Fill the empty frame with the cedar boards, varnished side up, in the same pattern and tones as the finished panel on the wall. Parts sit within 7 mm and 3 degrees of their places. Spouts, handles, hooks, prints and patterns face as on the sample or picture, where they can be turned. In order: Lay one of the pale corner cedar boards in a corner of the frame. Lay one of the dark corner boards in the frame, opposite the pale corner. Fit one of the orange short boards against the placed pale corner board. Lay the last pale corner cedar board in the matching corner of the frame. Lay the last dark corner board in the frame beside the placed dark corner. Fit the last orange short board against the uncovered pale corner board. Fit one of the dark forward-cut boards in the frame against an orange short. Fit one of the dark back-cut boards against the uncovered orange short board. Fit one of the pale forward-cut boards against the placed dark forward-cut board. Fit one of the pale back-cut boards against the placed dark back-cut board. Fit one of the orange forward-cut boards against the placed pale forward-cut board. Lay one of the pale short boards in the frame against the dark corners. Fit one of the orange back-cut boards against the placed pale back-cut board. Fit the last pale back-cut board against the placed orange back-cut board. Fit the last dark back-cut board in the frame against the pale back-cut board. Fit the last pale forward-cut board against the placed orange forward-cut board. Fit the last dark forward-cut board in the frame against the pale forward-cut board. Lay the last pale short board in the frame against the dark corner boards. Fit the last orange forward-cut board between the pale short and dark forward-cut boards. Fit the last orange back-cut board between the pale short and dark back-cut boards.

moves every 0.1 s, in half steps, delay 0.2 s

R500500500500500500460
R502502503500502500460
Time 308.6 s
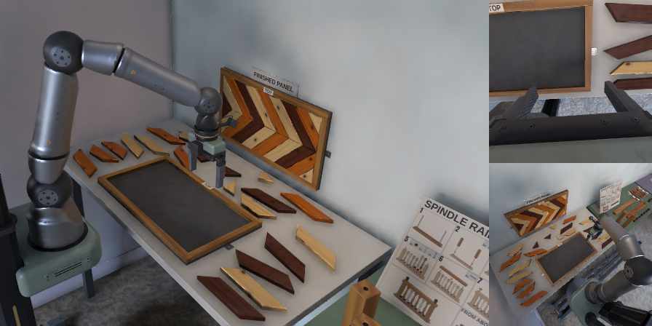C529 R485671530500600500569500427110e400581517

R506506513500508500461
R518516534500520500500
R530530559500536500500
R541540581500550500500
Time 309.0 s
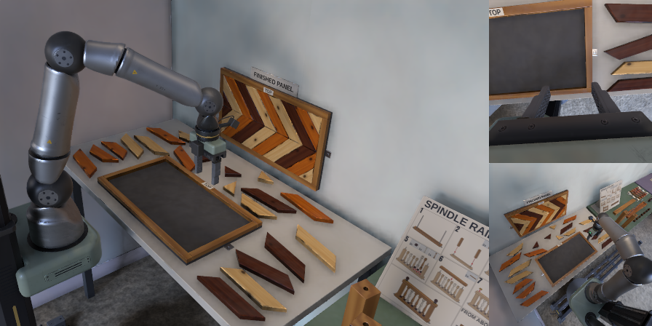C529 R486672534500600500563500422053e403582519

R546544592500556500500
R550546597500558500500
R551548598500560500500
R550548597502560499500
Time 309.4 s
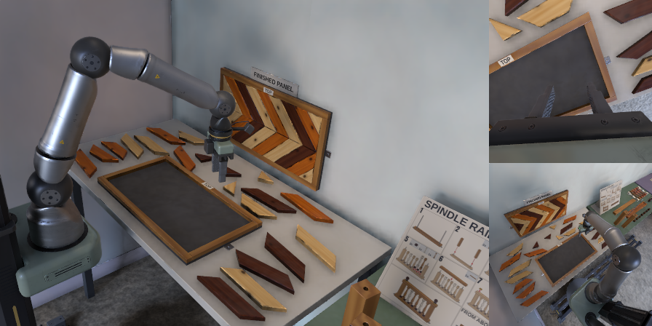C529 R496682553499600500527500404053e417588528

R550548597501560497500
R550546597501560497500
R550546597502560499500
R548546595502560499500
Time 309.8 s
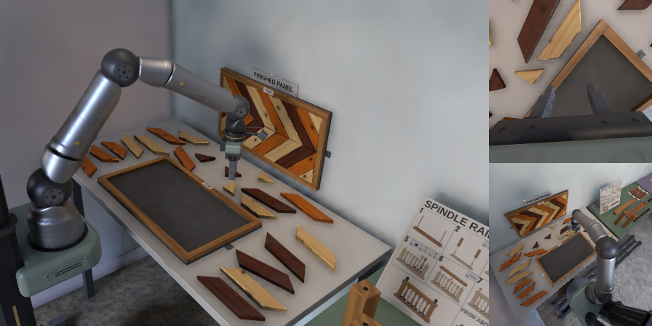C529 R507693575500600500481500402053e430599543

R550548594500560500500
R551548596500560500500
R550548597502560499500
R546544592502556499500
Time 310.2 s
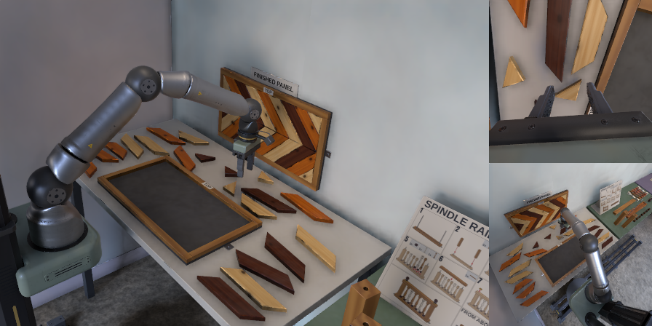C529 R517703596499600499439499421053e440617559

R545540586501552497500
R535530563501540497500
R519518536502522499500
R510506512502510499500
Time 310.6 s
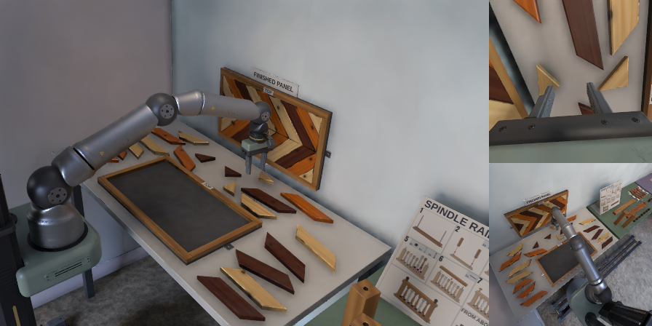C529 R526712615500600499414500449053e449641569

R505502504
hold
hold
R500498500500500500536
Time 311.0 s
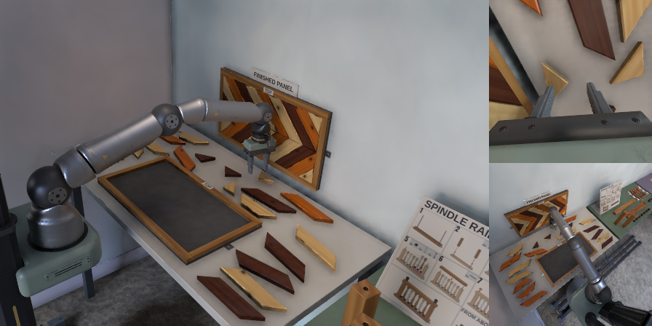C529 R527713617500600500412500453053e450645569

hold
R500500500
hold
hold
R505504504
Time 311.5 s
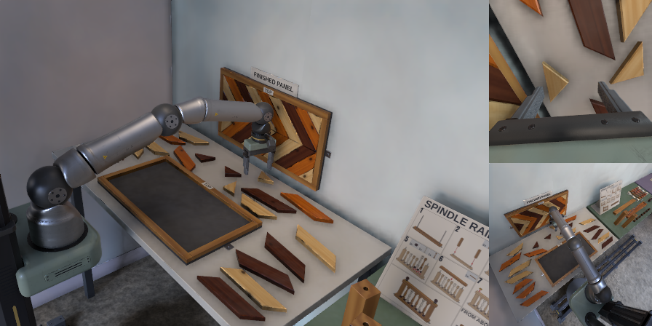C529 R527713617500600500412500453089e450645569

R509508511
R508518509
R505528504
R501534502
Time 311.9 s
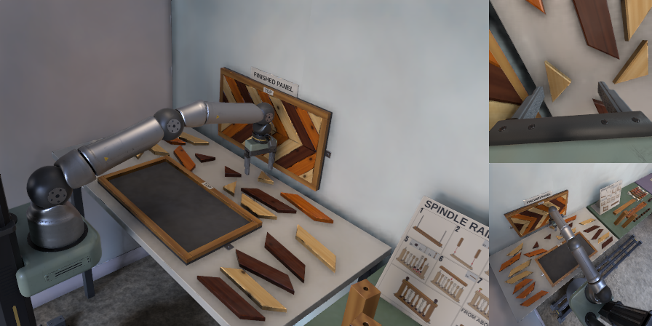C529 R529715618500600500412500453089e452650570

R500536500
R498530501
R500520500
R500510500
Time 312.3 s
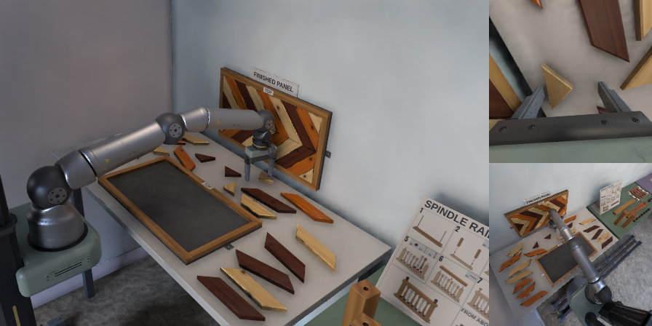C529 R529722618500600500412500453089e453653570

hold
hold
R500500500500500500460
R500500500500500500460
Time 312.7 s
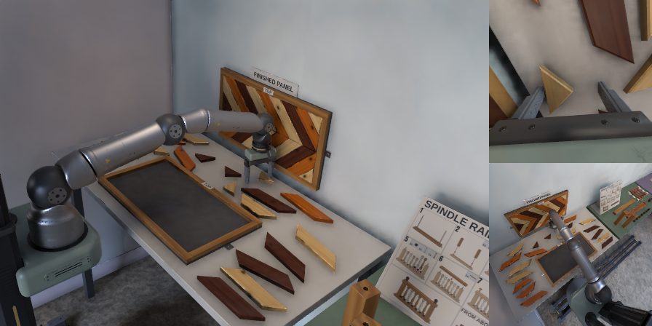C529 R529723618500600500412500453089e453653570

R500500500500500500460
R500498500500500500460
R500498500500500500460
R500500500500500500490
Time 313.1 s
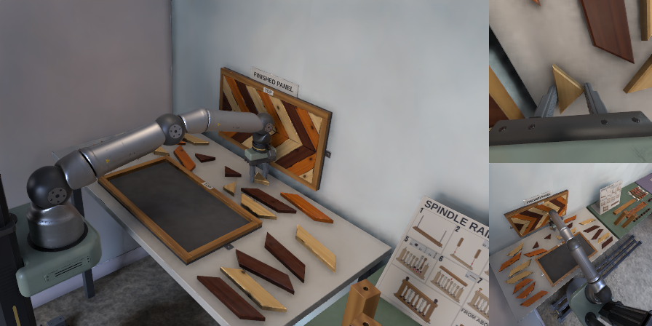C529 R529723618500600500412500453043e453653570

R500500500500500500490
R500492500500500500490
R500480500
R499466496500496500500
R499458491500492500500
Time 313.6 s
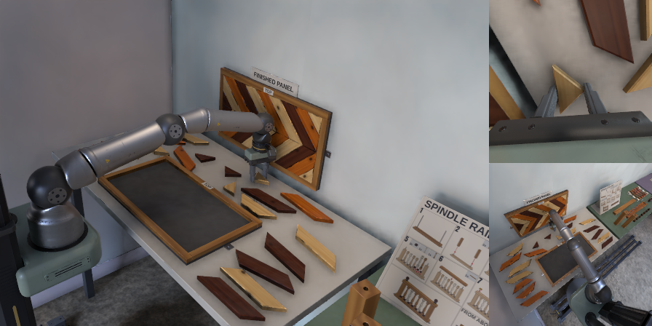C529 R529722618500600500412500453043e453652570

R493460478500478500500
R489470462498458501500
R485478448500444500500
R484488439501436502500
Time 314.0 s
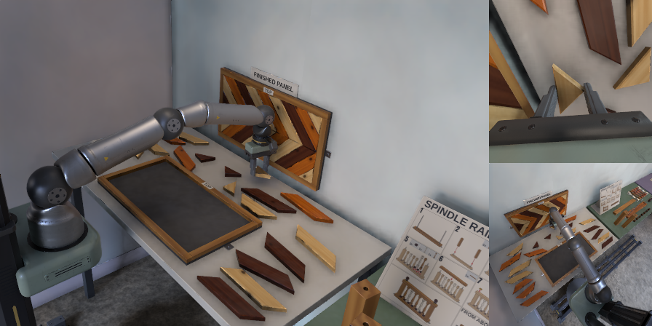C529 R528714615500600500419500442043e450642568

R481492436498434501500
R483498437498434501500
R481498438500432500500
R483498437500432500500
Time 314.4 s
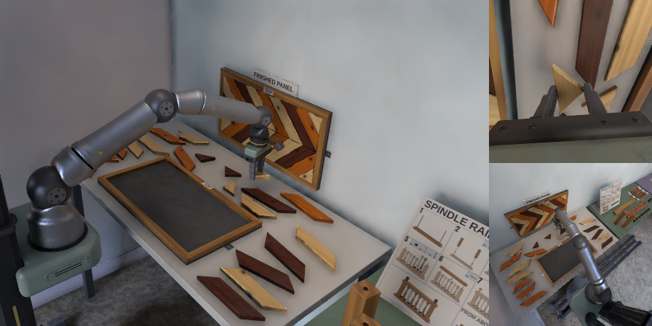C529 R524711601500600500455500411043e447626560

R483500437500432500500
R483500437500434500500
R484500436500434500500
R483500437498432501500
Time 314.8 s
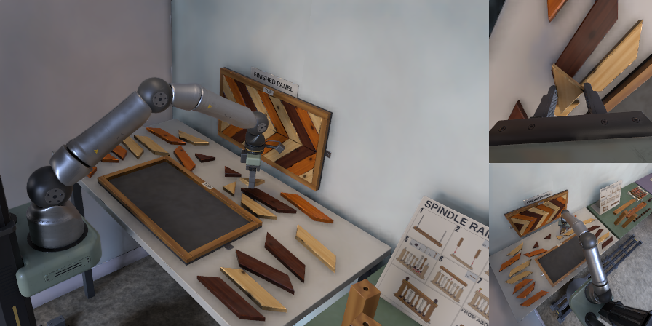C529 R521711587500600500506500400043e445616550

R483500437498432501500
R483498437500434500500
R483500437500432500500
R483500437500432500500
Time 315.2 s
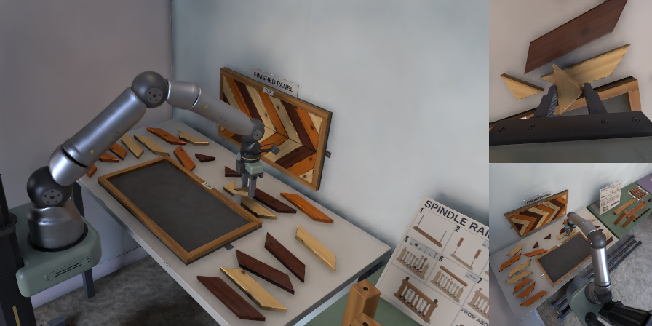C529 R517711573500600500554500416043e444609539

R483502437498432501500
R483502437498434501500
R483508442500436500500
R484512443500442500500
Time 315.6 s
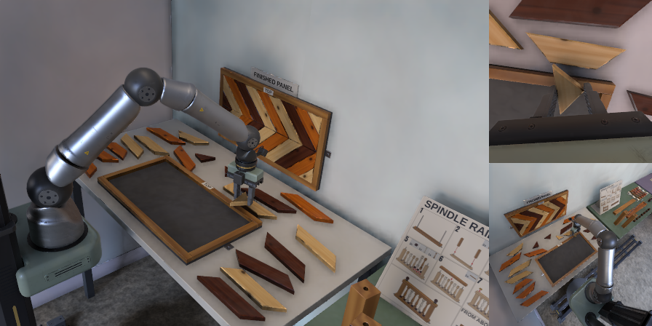C529 R513711559500600500589500454043e442604529

R489514457500456500500
R493514476500474500500
R496512491500488500500
hold
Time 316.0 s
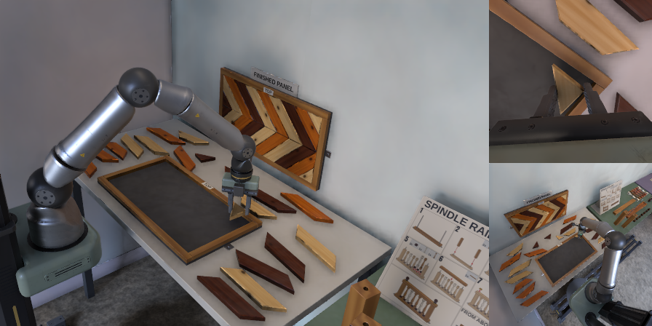C529 R510714548500600500600500491043e442602521

hold
hold
R502510499
R500520500
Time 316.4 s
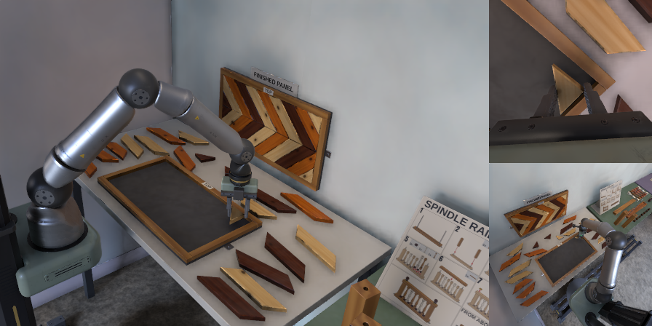C529 R510715548500600500600500494043e442603521

R500524500498500501500
R500520500
R501516502
R500508500
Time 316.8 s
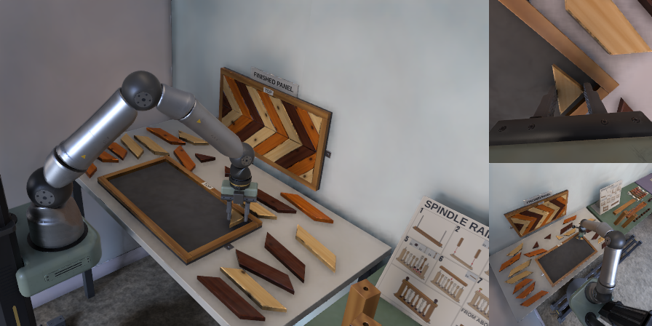C529 R510720548500600499600500494043e444605522

R500504500
hold
hold
R500500500500500500510
hold
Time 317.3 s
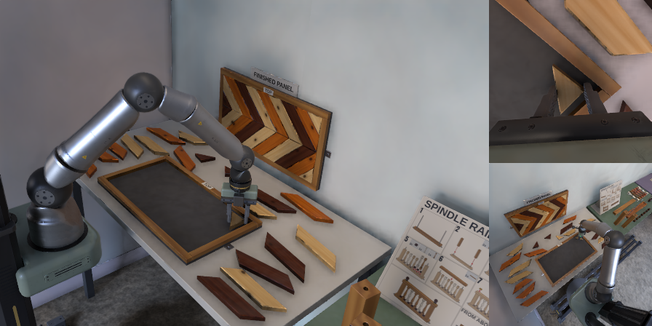C529 R510721548500600499600500494043e445605522

hold
hold
R500496500501500490500
R500488500500500474500
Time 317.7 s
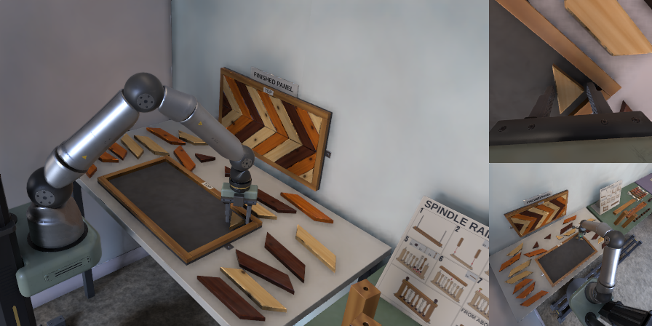C529 R510721548500600499600500494053e445605522

R507484500498500472500
R525490498498500482500
R538498496499500491500
R535500498
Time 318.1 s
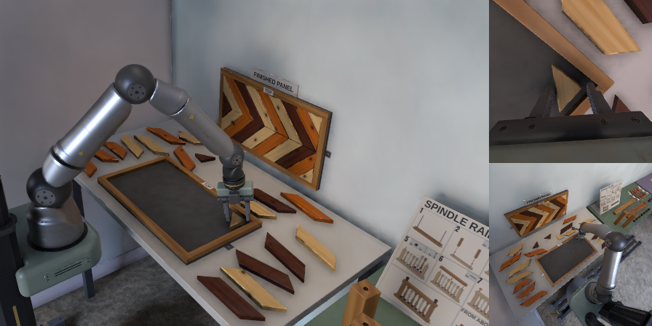C529 R513719547516599499598484494053e439601524

R525500498
R514502500
hold
R503500501
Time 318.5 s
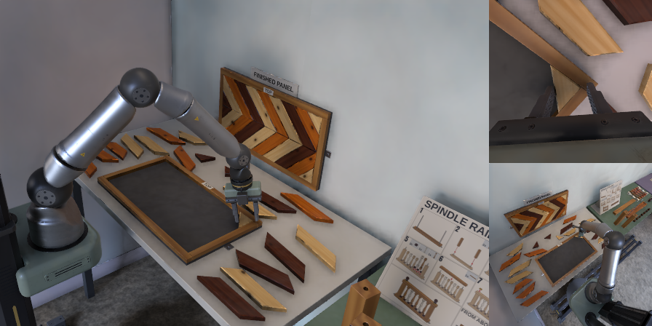C529 R518719547518598499598482494053e442603524

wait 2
R498494501
R493490500500500500500
R491486501
R497484502
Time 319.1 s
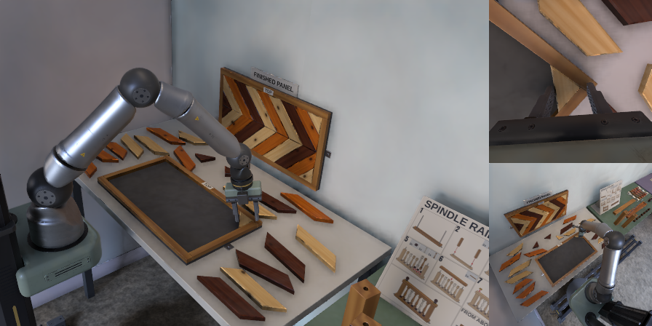C529 R517718547517598499598482495053e441603524

R498480511501498502500
R497476524501492502500
R489478553499482503500
R482484586499472506500
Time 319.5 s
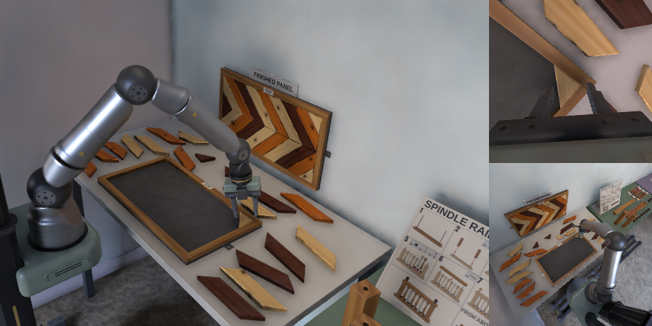C529 R516713550517599500599483497053e439601524

R480490607500466507500
R478494615500462507500
R477498618498462508500
R478500620497462507500
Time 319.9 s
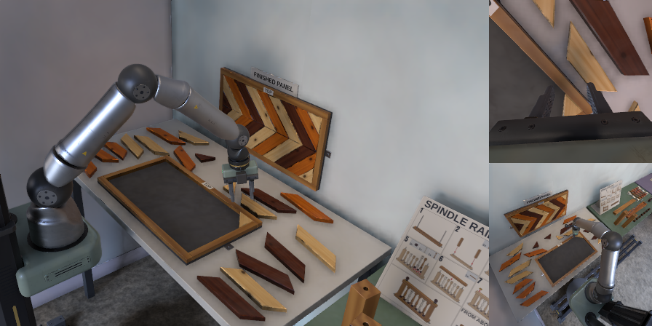C529 R512711572512599503597488522053e441603530

R478502620497460507500
R477502621497460507500
R478504620497462507500
R477506618497462507500
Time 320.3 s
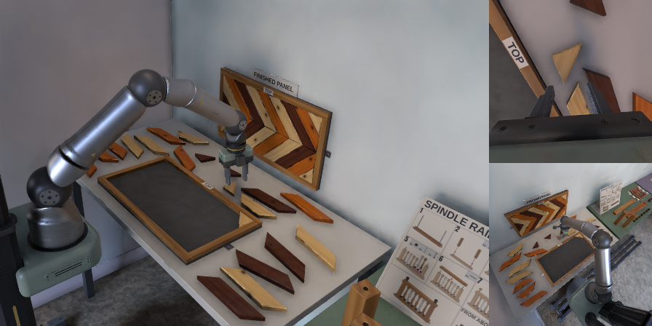C529 R507711598505600503586494550053e445611542

R479514610496464505500
R482518596498470504500
R488520565499480503500
R493518533500488500500
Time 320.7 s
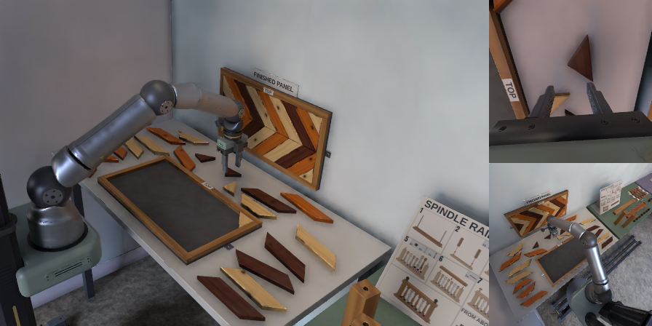C529 R502713622500600500570499571053e448624556

R496510512
R499502503500500500500
R502500499
hold
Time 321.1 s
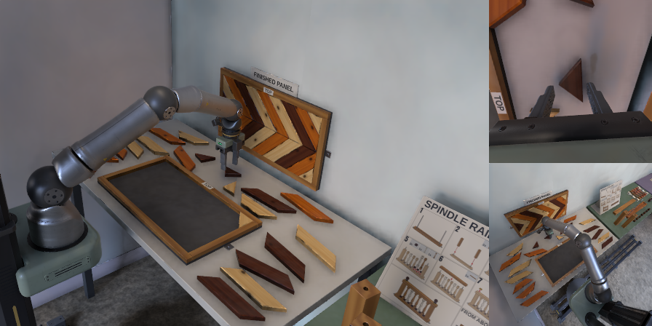C529 R501716627500600500566500575053e448627559

R500502500
R500512500
R500524500
R500530500
R502528499
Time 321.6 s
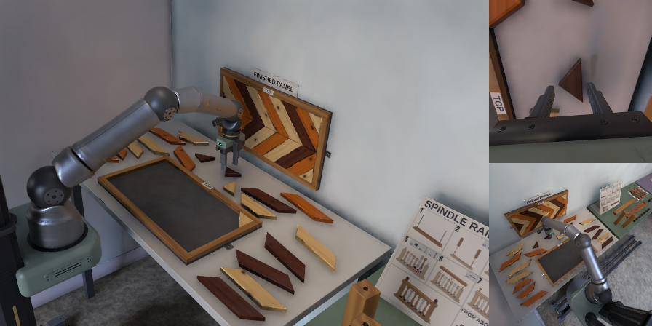C529 R501717627500600500566500575053e449628560

R502522499
R500514500
hold
hold
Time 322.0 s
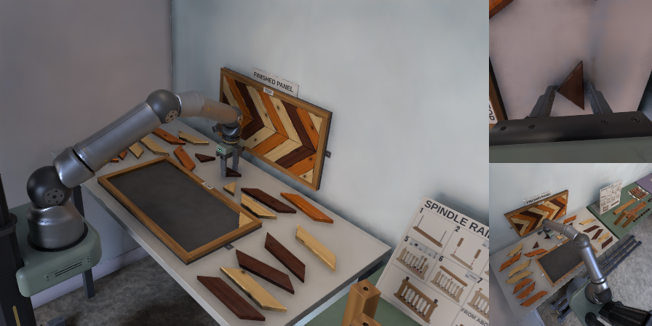C529 R501723627500600500566500575053e450631560

hold
R500500500500500500460
R500500500500500500460
R500500500500500500460
R500500500500500500490
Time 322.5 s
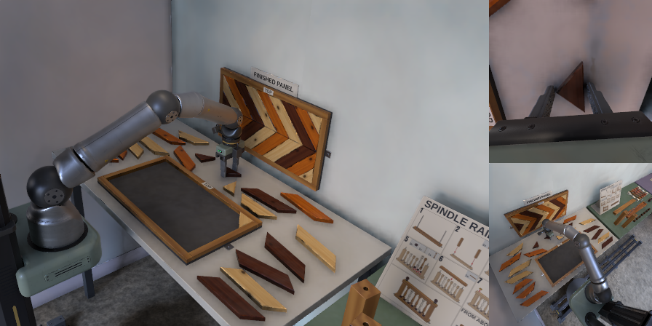C529 R501723627500600500566500575043e450631560

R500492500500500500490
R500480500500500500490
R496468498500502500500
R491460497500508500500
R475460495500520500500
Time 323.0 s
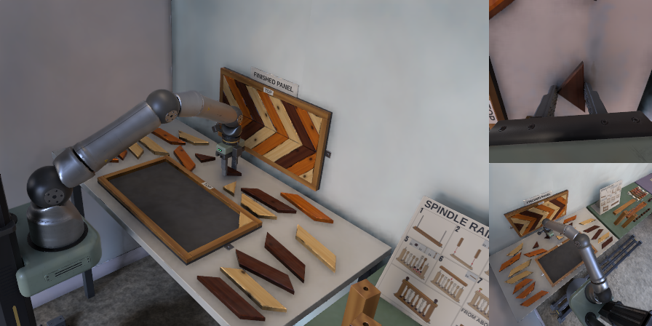C529 R501720627500600500567500575043e449628560

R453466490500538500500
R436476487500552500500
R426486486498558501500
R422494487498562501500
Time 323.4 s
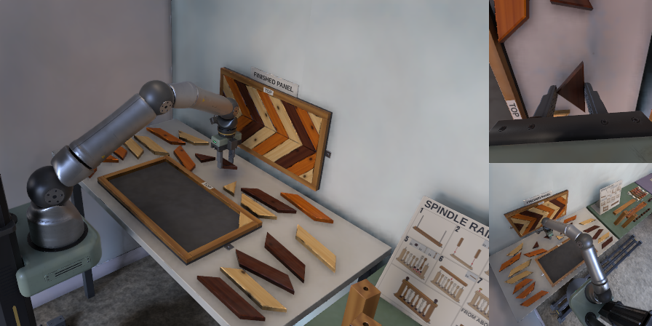C529 R493712625500600500581499558044e442617557

R421498485500564500500
R421498482500564500500
R421500482500564500500
R421500485501564502500
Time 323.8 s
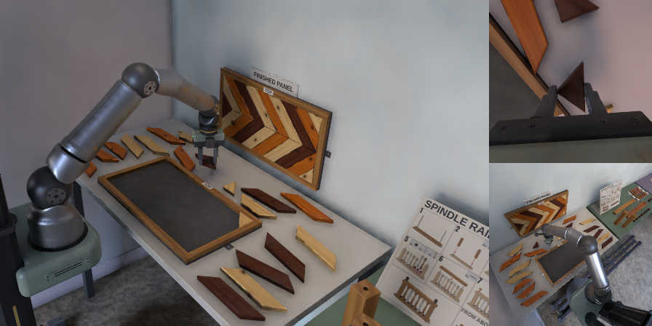C529 R476711621501600500599499514043e430606556

R421500485499564503500
R422500484498564501500
R422500484500564500500
R421498485500564500500
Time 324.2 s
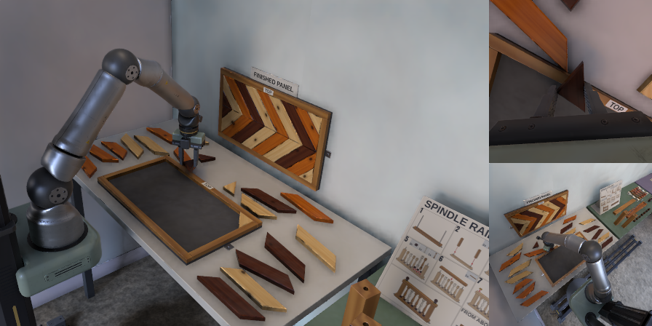C529 R458711618500600500594500465043e418598556

R421498485498564501500
R421500485498564501500
R422500484500564500500
R422502484500564500500
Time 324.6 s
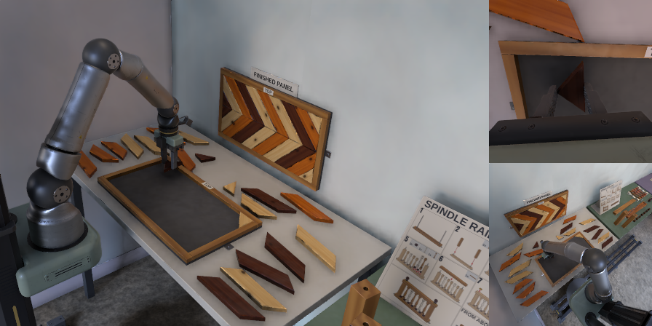C529 R441711614500600500566500425043e406593554

R421504485500564500500
R424508486500562500500
R431512486500556500500
R447516489500544500500
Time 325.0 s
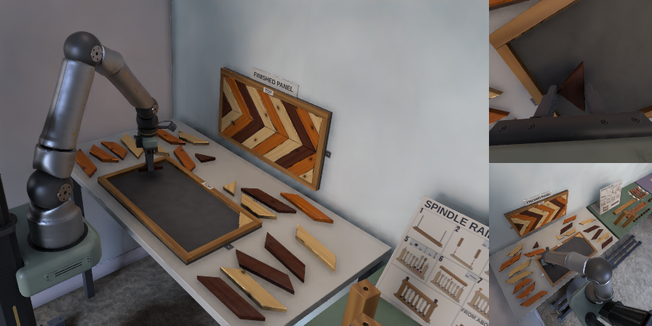C529 R423712610501600500523500403043e395589552

R470516494501526502500
R486510497501512502500
hold
hold
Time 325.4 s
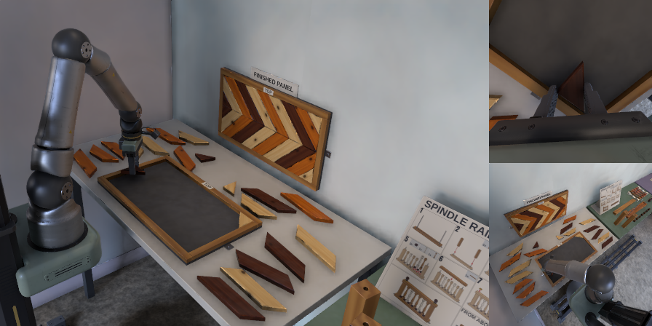C529 R414715608500600500495500400043e391588553

hold
R500512500
R500522500
R500524500
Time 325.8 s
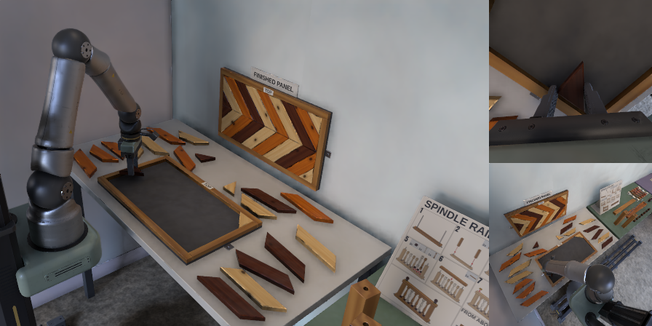C529 R413715608500600500494500400043e392589553

R500520500
R500514500
R500508500
R500504500
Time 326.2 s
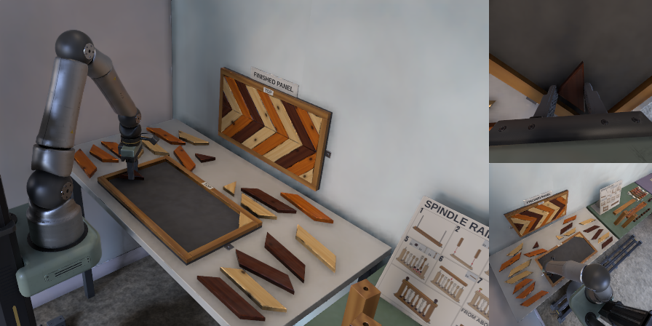C529 R413720608500600500495500400043e393591556

hold
hold
R500500500500500500510
hold
hold
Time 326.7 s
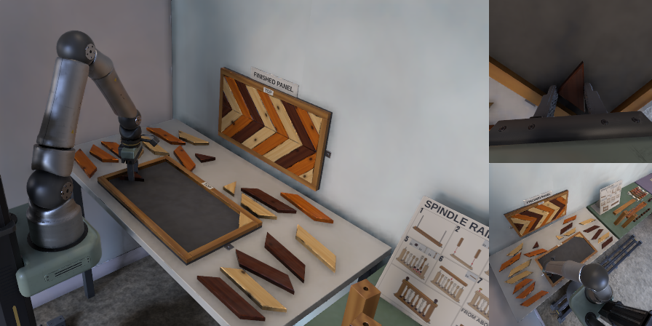C529 R413721608500600500495500400043e393591557

hold
R500496500509500499500
R500488500525500498500
R500484507528500498500
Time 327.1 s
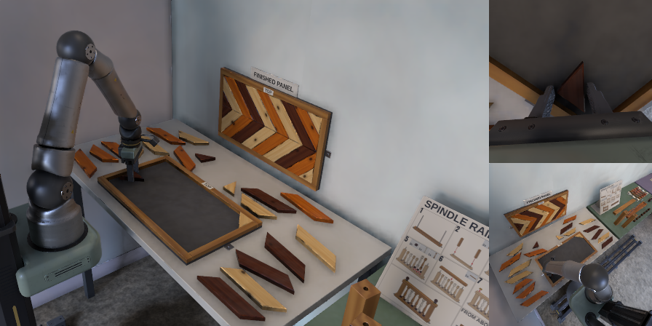C529 R413721608500600501495501400053e393590556

R502490525519500500500
R503498537509500499500
R500500536
R499500527
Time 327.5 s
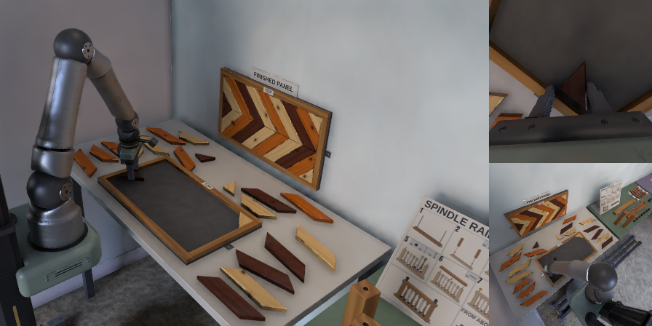C529 R413719612501599517495517402053e394588552

R499502513
hold
hold
hold
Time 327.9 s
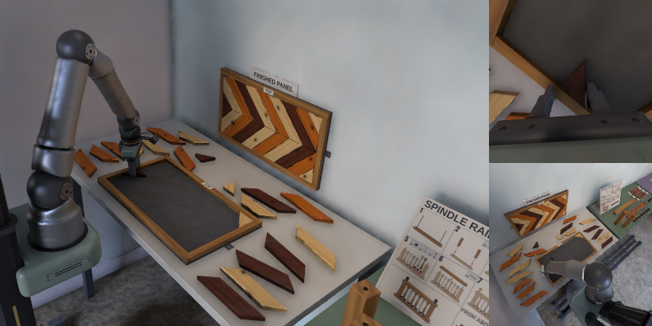C529 R413719616501598517495517402053e394589554

R501494494
R502490492498500501500
R501486494
R500484500
R496478508500504500500
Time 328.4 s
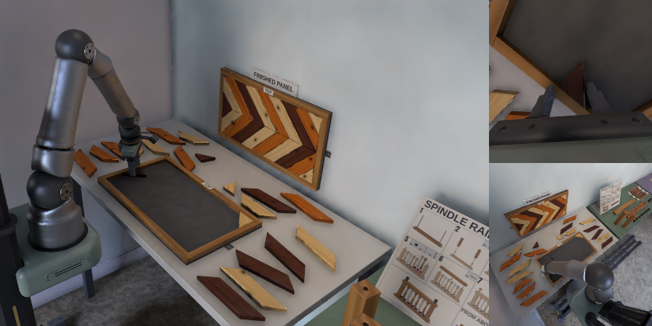C529 R413717615501599517495517402053e393588552

R487476520498510501500
R470480549494524502500
R455484577491536501500
R441490596491542501500
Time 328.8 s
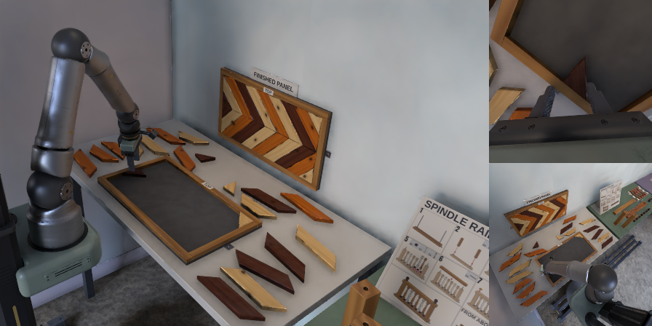C529 R411712618501599516488516402053e389588553

R437496604491548504500
R435502608491550504500e465552581
R436508607492550506500
R439512600494546506500
